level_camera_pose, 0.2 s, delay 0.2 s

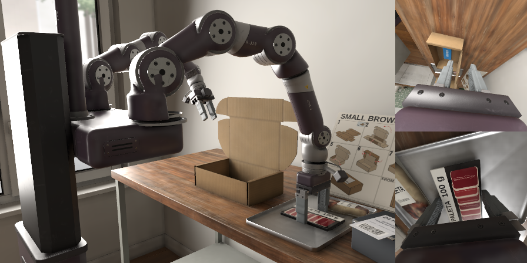R 313 392 894, 0 100 0, -78 0 -63, 94. L 44 170 1405, 30 85 -44, 79 4 62, 38. Base. Camera 411, 0 16 99, 100 3 0
R578598473500600500422500437094 L511543601530585456579504562038 B500500500

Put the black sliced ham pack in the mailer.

R578598473500600500422500437088
